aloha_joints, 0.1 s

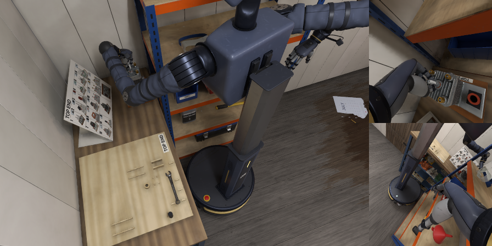R joints 72 143 -118 115 124 -70 -132, 16 -467 242, 0 0 -100, 13 99 0, 96, tips 15 -12 123, 21 106 124, 4 106 125, -13 107 122, -28 104 102. L joints 39 28 -20 70 64 -78 -53, 616 250 206, 1 0 -100, -50 87 0, 2, tips 15 -33 124, 16 -56 126, 7 -45 70, -10 -40 63, -21 -41 56. Torso joints 932. Base. Camera -417 558 1135, 47 -30 -83, -58 -81 -4
[0.679, 0.495, -0.356, 1.220, 1.124, -1.361, -0.927, 0.02, 0.015, -0.033, 0.124, 0.016, -0.056, 0.126, 0.007, -0.045, 0.070, -0.010, -0.040, 0.063, -0.021, -0.041, 0.056, 1.257, 2.494, -2.060, 2.011, 2.156, -1.216, -2.304, 1.00, 0.015, -0.012, 0.123, 0.021, 0.106, 0.124, 0.004, 0.106, 0.125, -0.013, 0.107, 0.122, -0.028, 0.104, 0.102, 0.932, 0.000, 0.000, 0.000]

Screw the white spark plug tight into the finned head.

[0.680, 0.494, -0.356, 1.216, 1.124, -1.360, -0.930, 0.00, 0.014, -0.047, 0.120, 0.019, -0.042, 0.121, 0.006, -0.045, 0.070, -0.010, -0.040, 0.063, -0.021, -0.041, 0.056, 1.257, 2.493, -2.059, 2.012, 2.156, -1.216, -2.303, 1.00, 0.015, -0.012, 0.123, 0.021, 0.106, 0.124, 0.004, 0.106, 0.125, -0.013, 0.107, 0.122, -0.028, 0.104, 0.102, 0.932, 0.000, 0.000, 0.000]
